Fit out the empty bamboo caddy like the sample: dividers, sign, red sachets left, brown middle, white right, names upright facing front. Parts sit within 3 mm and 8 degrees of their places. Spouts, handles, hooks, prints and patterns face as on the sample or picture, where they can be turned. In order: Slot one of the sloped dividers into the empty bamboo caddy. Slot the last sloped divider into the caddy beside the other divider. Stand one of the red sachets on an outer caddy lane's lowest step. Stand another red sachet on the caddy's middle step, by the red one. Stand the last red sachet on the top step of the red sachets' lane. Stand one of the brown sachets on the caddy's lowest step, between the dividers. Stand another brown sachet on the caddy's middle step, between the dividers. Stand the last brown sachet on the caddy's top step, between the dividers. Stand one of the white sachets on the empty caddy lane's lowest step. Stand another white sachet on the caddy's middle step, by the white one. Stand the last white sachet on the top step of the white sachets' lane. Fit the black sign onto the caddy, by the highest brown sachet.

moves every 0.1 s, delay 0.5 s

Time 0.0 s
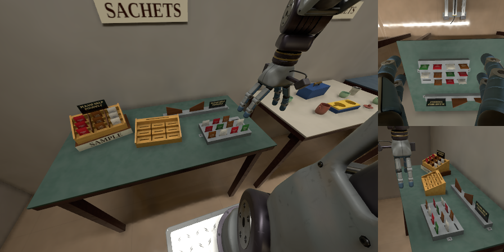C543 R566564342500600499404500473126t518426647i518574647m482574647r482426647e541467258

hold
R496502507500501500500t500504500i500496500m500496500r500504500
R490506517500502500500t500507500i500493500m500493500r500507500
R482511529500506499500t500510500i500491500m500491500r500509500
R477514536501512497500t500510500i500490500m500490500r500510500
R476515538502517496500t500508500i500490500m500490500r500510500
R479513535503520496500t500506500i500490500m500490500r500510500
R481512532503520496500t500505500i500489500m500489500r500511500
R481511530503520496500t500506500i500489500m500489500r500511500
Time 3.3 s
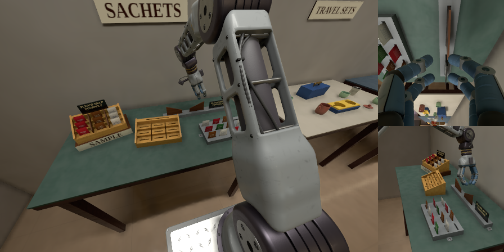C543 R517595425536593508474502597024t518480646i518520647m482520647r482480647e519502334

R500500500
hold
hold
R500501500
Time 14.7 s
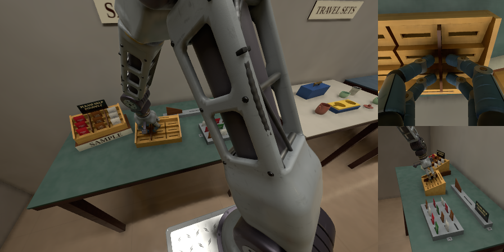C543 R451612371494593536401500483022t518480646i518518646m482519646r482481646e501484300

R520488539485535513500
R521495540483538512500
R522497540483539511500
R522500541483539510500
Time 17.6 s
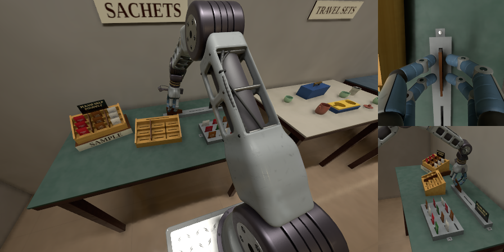C543 R474614414480598494473501596012t518486646i518515646m482514646r482486646e514509339

R500497500t500506497i500490495m500490495r500510495
R500489500t500513493i500479489m500480489r500521489
R500477500t500519489i500472483m500472482r500528483
R500463499501503500500
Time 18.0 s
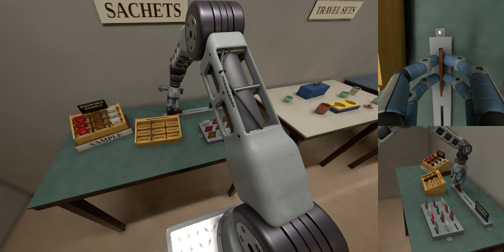C543 R474614414480598494473501596002t518491647i518510647m482509647r482491647e514509339

R500454497500508500500m500474484
R500454492500520500500i500474485
R500462486500533500500
R499472477500540500500
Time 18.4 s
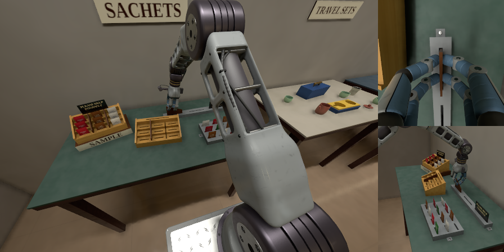C543 R474611414480598493473501596000t518493646i518508646m482507646r482492646e514507337

R499480471500542500500
R498488467500543500500
R498494465500543500500
R498499465500543500500
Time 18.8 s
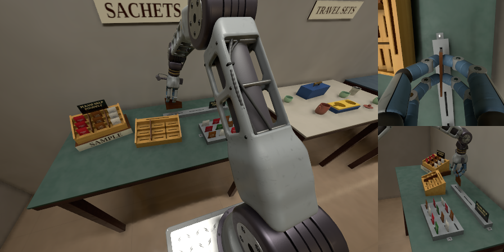C543 R474594412479598498492501600000t518493646i518508646m482507646r482492646e517497328

R498501464499543500500
R497502464499543500500
R497502464499541500500
R497502466500534500500
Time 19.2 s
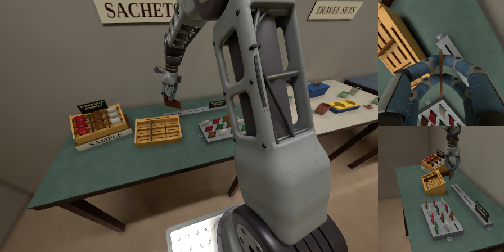C543 R474587401482598510548500588000t518493646i518508646m482507646r482492646e518486313

R498504469500526500500
R499503478500515500500
R499502487
R500501495
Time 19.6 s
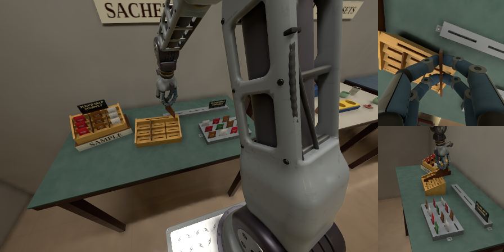C543 R473588387491598518588500547000t518493646i518508646m482507646r482492646e517479302

R500501498499500500500
hold
hold
hold
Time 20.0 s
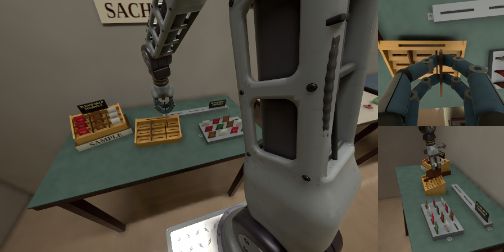C543 R472589376497598521598500518000t518493646i518508646m482507646r482492646e518477296

R495509500
R491518500499500500500
R490525500498499500500
R494523501
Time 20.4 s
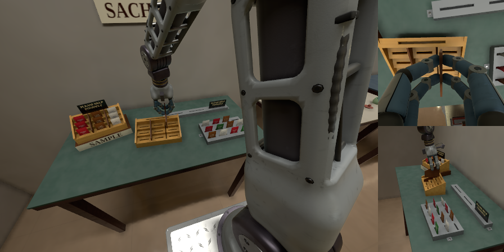C543 R472589375497598520598500518000t518493646i518508646m482507646r482492646e518477296

R497518501
R499511500
hold
hold
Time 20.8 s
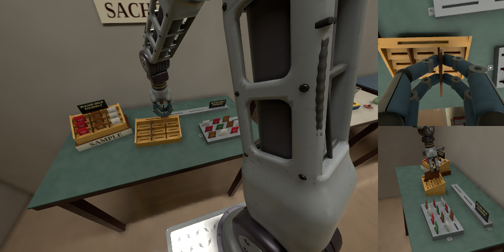C543 R470595375497598518598500518000t518493646i518508646m482507646r482492646e515479299

hold
hold
R500502500
R500504500
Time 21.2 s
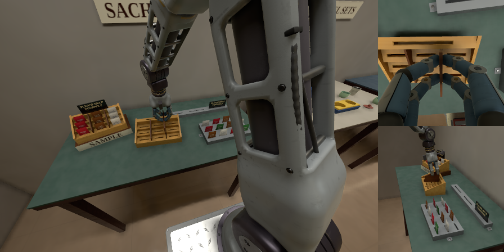C543 R469600375497598518598500518000t518493646i518508646m482507646r482492646e513481302

R500506500
R500506500
R500506500
R500506500500499500500
R500506501
R500505501
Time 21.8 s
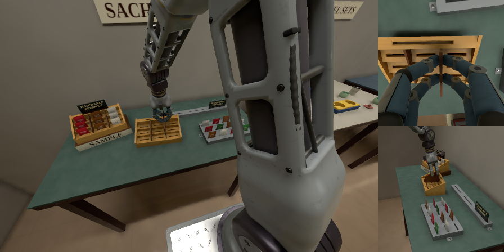C543 R469601375496598518598500518000t518493646i518508646m482507646r482492646e512481302

R500505501
R500505500
R500506500501500500500
R500506500
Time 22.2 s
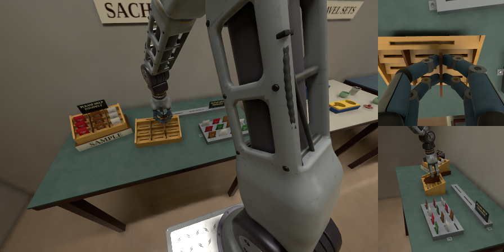C543 R469603375496598518598500519000t518493646i518508646m482507646r482492646e512482303

R500506500
R500505500
R500505500t500518489r500526485
R500506500501500500500
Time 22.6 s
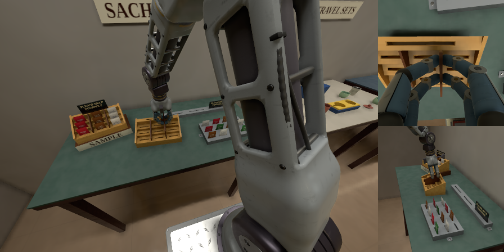C543 R469606376496598518598500519000t518493646i518508646m482507646r482492646e511482304

R500506499
R500506499
R500506500
R500506500
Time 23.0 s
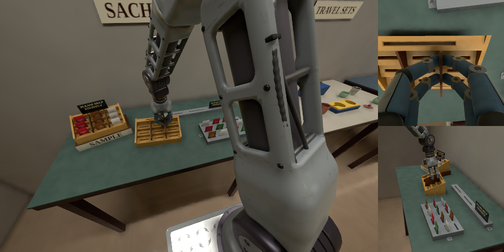C543 R469608376496598519598500519000t518493646i518508646m482507646r482492646e510483305

R500505500
R500505500
R500505500
R501506500
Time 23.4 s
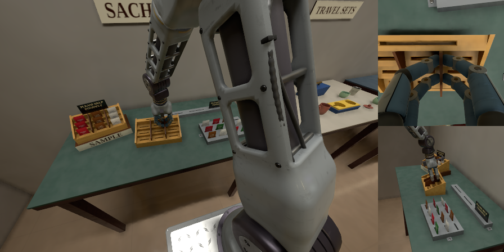C543 R469610376496598520598500519000t518493645i518508646m482507646r482492646e510484306

hold
hold
hold
R500500500t500514493i500480490m500480489r500520490
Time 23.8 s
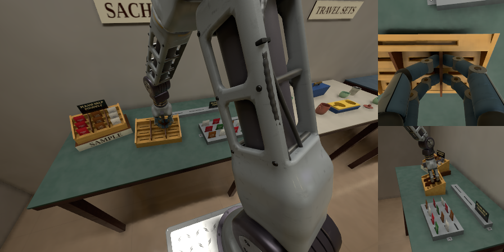C543 R469612376496598520598500519000t518493645i518508646m482507646r482492646e509485307

R500501500t500505498i500493497m500493497r500507497
Rt500499500i500500501m500501500r500499500
Ri500501500
hold
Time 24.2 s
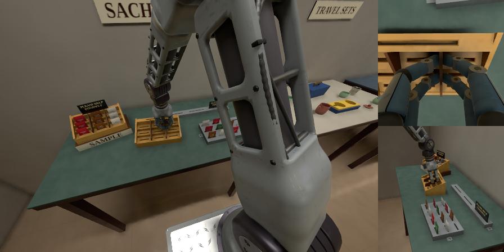C543 R469613376496598520598500519001t518492646i518509646m482508646r482491646e509485307

Rt500500499i500501499m500500499r500500499
Rt500497500i500502500m500502500r500498500
R500499500t500494500i500506500m500507500r500494500
R500488500t500494500r500494500
R500476500t500496500r500496500
R500466500t500499501r500498501
R503464500500499500500
R516469503500495499500
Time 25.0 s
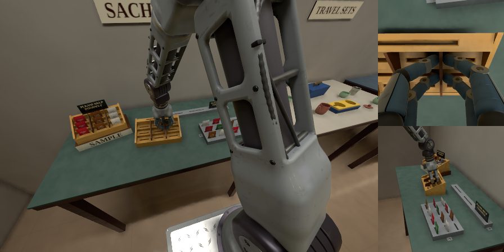C543 R469613375496598520598500519008t518488646i518512646m482511646r482488646e509485307

R531478507499489498500
R544488510498478495500t500499500
R551493512497467493500
R555497513497461492500
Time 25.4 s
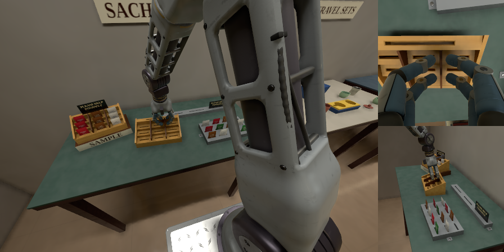C543 R470602375496598520598500520015t518484647i518516646m482516646r482484647e513481302

R556498513496459492500
R555499512496458493500
R555500513496457494500
R555501513496457495500
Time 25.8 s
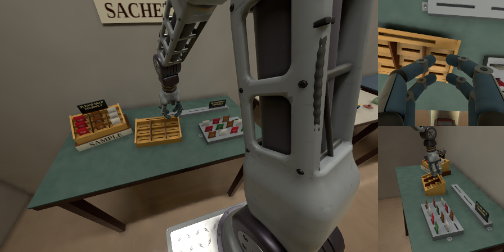C543 R485596379496599517589496546016t518484647i518516646m482516646r482484647e521478300

R555501513496457495500
R555503512495458495500
R555504512496460496500
R550510511496468498500
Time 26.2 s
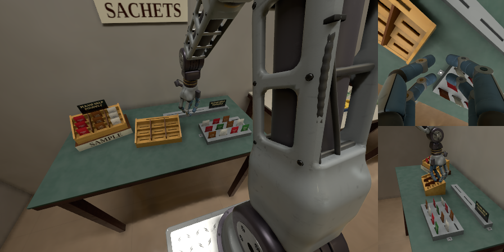C543 R510595384497600508543494590016t518484647i518516646m482516646r482484647e529478303

R543515510498478499500
R527525507499488499500
R512532503
R502536500
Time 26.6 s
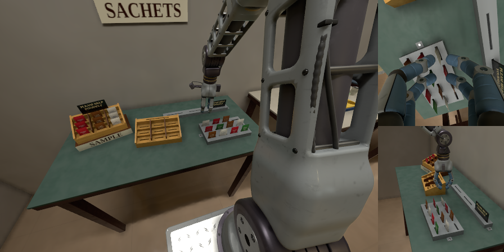C543 R532596388499600501488499599016t518484647i518516646m482516646r482484647e537480309

R500532500
R500523500
R499513500
R500505500
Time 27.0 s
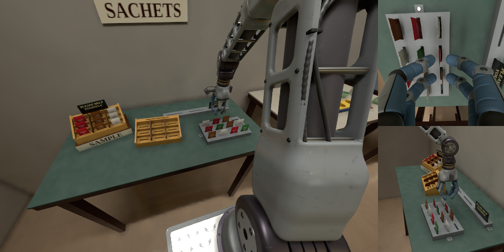C543 R541605390499600499474501596016t518484647i518516646m482516646r482484647e541484316

hold
hold
hold
Rt500504500i500498501m500498501r500504500
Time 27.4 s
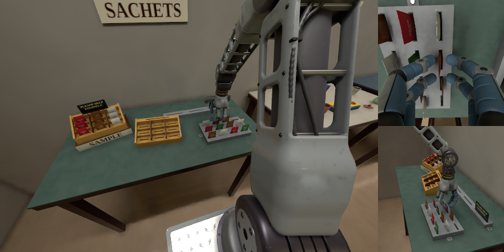C543 R541615390500600499474500596016t518484647i518516646m482516646r482484647e541488321

Rt500505500i500496501m500496501r500506500
R500501499t500505500i500495500m500495500
Rt500505500i500494500m500494500r500506500
R500499500t500505500i500494500m500494500r500506500
Rt500505500i500494500m500494500r500506500
R500497500i500497499m500497499r500502499
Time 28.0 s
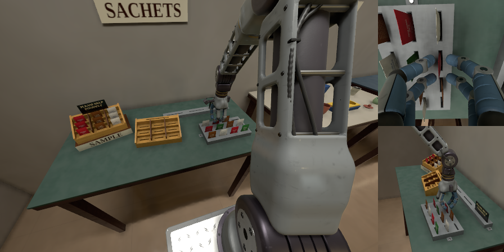C543 R541615390500600500474500597013t518486647i518515647m482515647r482486647e541488321

R500496500t500503498i500494497m500494497r500506497
R500486500t500506496i500489494m500490494r500511494
R500476500i500490495m500490495
R499461500m500491496r500510496
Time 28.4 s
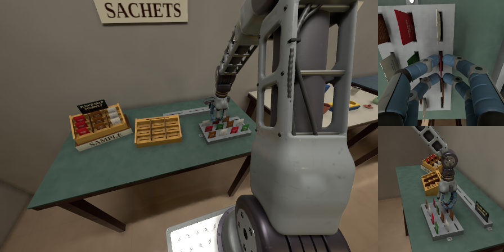C543 R541615390500600500474500597001t518492647i518509647m482509647r482492647e541488321

R495453499r500509496
R482452494
R468460490499501500500
R455472486
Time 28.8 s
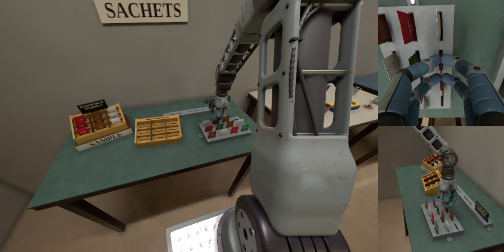C543 R541611390500600500474500597000t518493646i518507646m482507646r482494646e541486318

R448483484500501500500
R443492482500502500500
R442496482
R441499482499502500500
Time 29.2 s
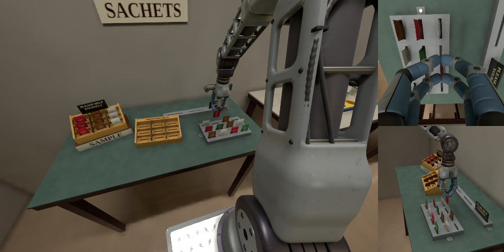C543 R537594389500600500474500597000t518493646i518507646m482507646r482494646e539480308

R442500482500502501500
R442500482500502501500
R442500482
R441500482500502500500
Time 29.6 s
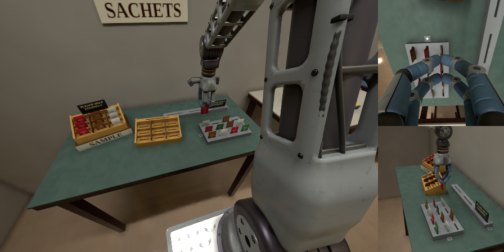C543 R516587383501600500476501597000t518493646i518507646m482507646r482494646e531477302

R442501482
R442501482500502501500
R443502482
R442502482499502501500
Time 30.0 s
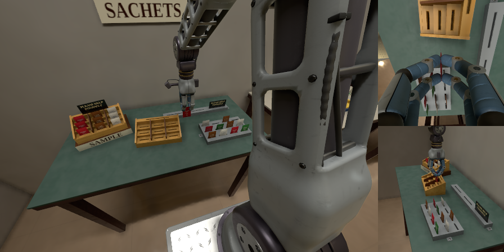C543 R493587376501600500479501598000t518493646i518507646m482507646r482494646e523477300

R444503482
R450504485500501500500
R460503487
R474502492
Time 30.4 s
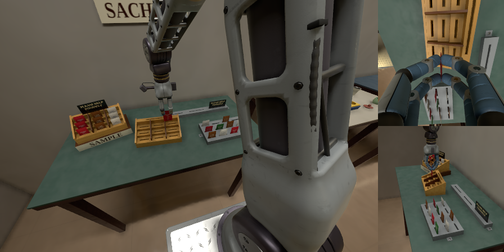C543 R469588369501600500481500598000t518493646i518507646m482507646r482494646e513479299

R486501496
R494500499
hold
R500500500
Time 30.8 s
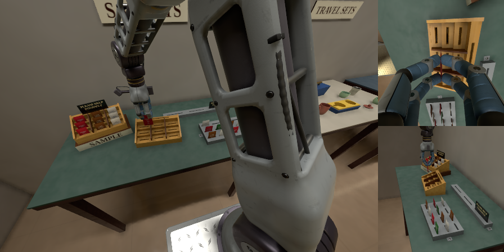C543 R448589362501600500483500598000t518493646i518507646m482507646r482494646e503483300

hold
hold
hold
R501510496500501500500
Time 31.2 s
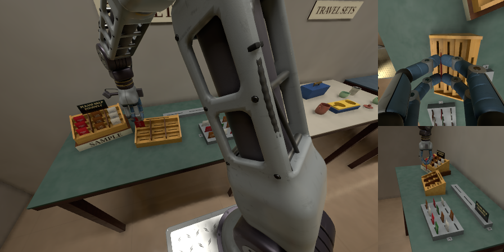C543 R443589361501600500483500598000t518493646i518507646m482507646r482494646e501484300

R502522492
R502536492501501500500
R501542494502501500500
R501539497
R501529499
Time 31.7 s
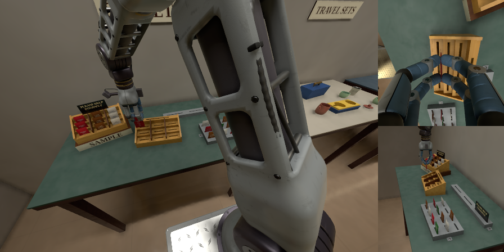C543 R443589361501600500483500598000t518493646i518507646m482507646r482494646e501484300

R500523500500501500500
R500521500
R500516500
R500509500
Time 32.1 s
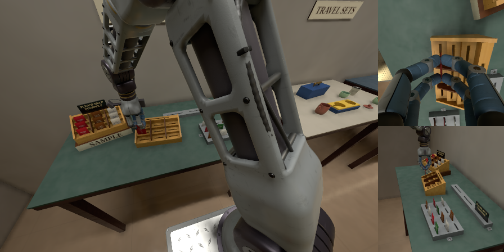C543 R443604358501600501484499599000t518493646i518507646m482507646r482494646e497487302

R500504500
Ri500492497m500492497
hold
hold
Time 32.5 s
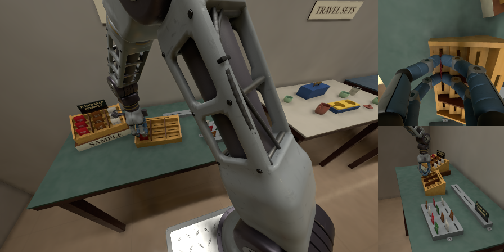C543 R444613358501600501485499599000t518493646i518507646m482507646r482494646e494490305

R500501500t500503499i500496498m500496498r500505498
Rt500499500i500499500m500499500r500500501
Ri500501500m500501500r500499500
Rt500499500
